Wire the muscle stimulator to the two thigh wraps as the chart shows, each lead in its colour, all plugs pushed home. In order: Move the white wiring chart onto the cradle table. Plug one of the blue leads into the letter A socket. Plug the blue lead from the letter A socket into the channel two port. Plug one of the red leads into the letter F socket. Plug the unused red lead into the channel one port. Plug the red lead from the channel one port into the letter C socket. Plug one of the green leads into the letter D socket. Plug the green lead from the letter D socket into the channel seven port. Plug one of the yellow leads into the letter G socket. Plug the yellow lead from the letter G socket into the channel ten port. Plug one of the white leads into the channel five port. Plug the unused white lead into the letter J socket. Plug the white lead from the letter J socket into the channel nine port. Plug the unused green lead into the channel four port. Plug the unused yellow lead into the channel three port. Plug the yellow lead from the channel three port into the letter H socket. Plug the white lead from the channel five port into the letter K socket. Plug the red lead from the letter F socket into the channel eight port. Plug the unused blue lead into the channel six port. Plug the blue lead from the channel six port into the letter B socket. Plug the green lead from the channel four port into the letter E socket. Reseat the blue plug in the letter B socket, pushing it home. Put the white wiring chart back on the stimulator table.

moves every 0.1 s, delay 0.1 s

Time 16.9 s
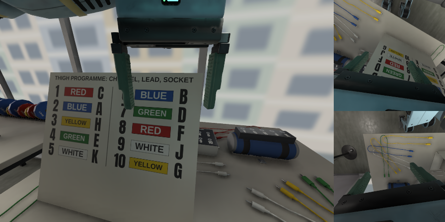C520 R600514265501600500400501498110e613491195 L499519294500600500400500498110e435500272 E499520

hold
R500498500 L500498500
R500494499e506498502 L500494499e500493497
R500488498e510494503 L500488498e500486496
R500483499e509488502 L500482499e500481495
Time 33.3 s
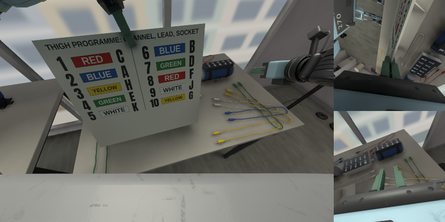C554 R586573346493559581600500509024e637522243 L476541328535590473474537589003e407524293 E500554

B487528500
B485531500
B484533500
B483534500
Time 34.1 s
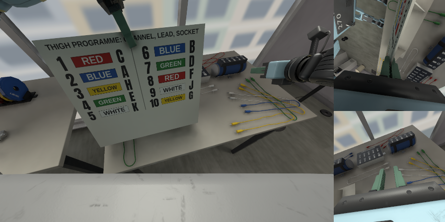C554 R586572346493559581600499509024e638522243 L476541328535590473474537589003e407524294 E500554

B484533500
B486530500
B487527500
B489523500
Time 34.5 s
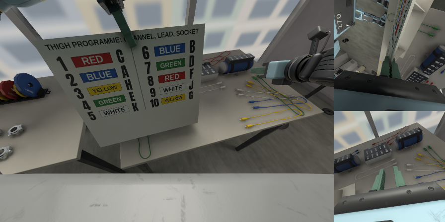C554 R586572346493558581600499509024e638522244 L476541328535590473474537589003e408524294 E500554

B491518500
B493514500
B496509500
B498504500
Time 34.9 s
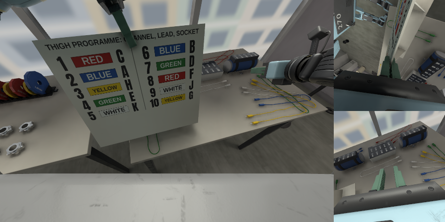C554 R586572346493559581600499509024e638522244 L476541328535590473474537589003e408524294 E500554

hold
hold
hold
hold
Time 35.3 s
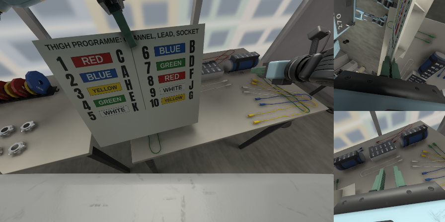C554 R586572346493559581600500509024e638522243 L476541328535590473474537589003e407524293 E500554

L495499500499499500500
L491499500499498500500
L483499499500496500500
L475499499500494499500
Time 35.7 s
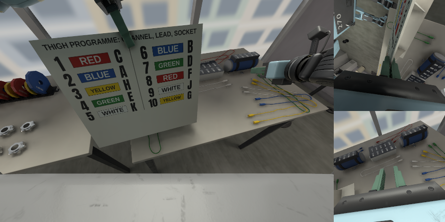C554 R586572346493559581600500509024e638522243 L474541328535590473473537589003e406525293 E500554

L467499500499491499500
L462499500499488500500
L460498500499486500500e468502481
L460498500499486500500e469501479
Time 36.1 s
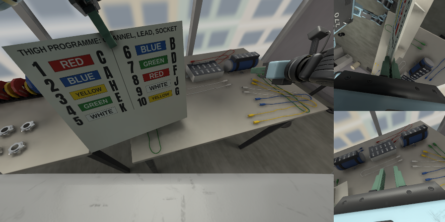C554 R586572346493559581600500509024e638522243 L460541328538590478461537584003e394527288 E500554

L461499500499486500500e471502478
L461499501500485500500
L462499501500484500500
L462498500499484499500
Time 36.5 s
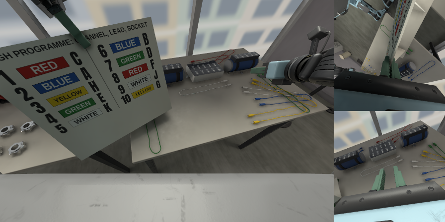C554 R586572346493559581600500509024e638522243 L443541328542590487443537573003e381528279 E500554

L463498500499484499500
L463499501500483499500
L463499501500483500500
L463499500499483500500
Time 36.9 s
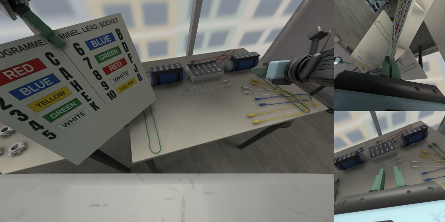C554 R586572346493559581600500509024e638522243 L428541328544590497428537559003e372530269 E500554

L463499501499483499500e485502478
L463499501500483499500e486501478
L462499500500484500500
L462499500499484500500
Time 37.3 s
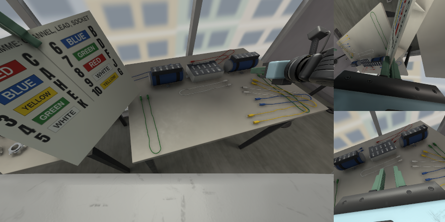C554 R586572346493559581600500509024e638522243 L410541329543590510414537535003e365531260 E500554

L462498501500483499500
L462499501500484499500
L461499500500484499500
L460499500500484499500
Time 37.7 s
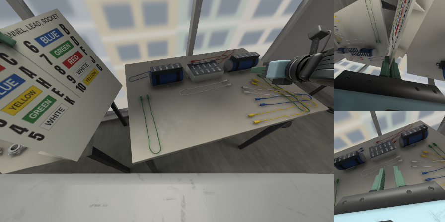C554 R586572346493559581600500509024e638522243 L393541329539590520408537512003e361533253 E500554

L459499500500485499500
L458500500500486499500e496500489
L459503500500487499500e496500487
L459507499500488500500
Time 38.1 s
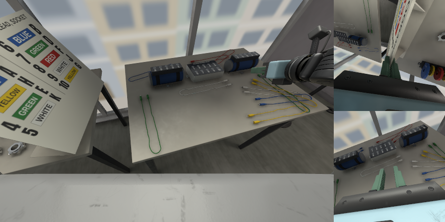C554 R586572346493559581600500509024e638522243 L375541329533590529408537491003e359534248 E500554

L465514499500491500500
L473522500500493499500
L484524500500496499500
L492522499
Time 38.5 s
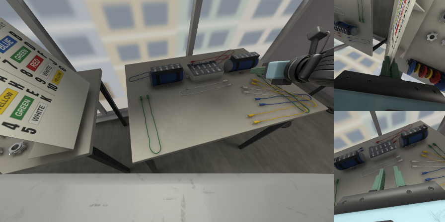C554 R586573346493559581600500509024e638522243 L359548329529590534410537477003e357536244 E500554

L498516499
L500511500
L501506500
L501507500
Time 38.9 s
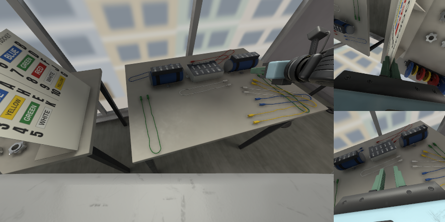C554 R586572347493559581600500509024e638522244 L357555329529589534410538476003e356539242 E500554

hold
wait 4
L501503500
L501500500500499500540
L501499500500499500540
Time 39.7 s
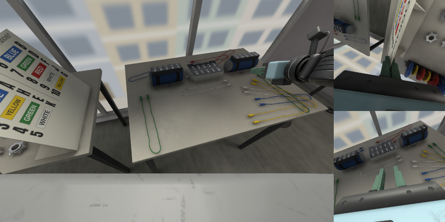C554 R586573347493559581600500509024e638522244 L357555329528589535410538476003e356539242 E500554

L500499500500500500540
L500500500500500500540
L500500500500500500529
hold
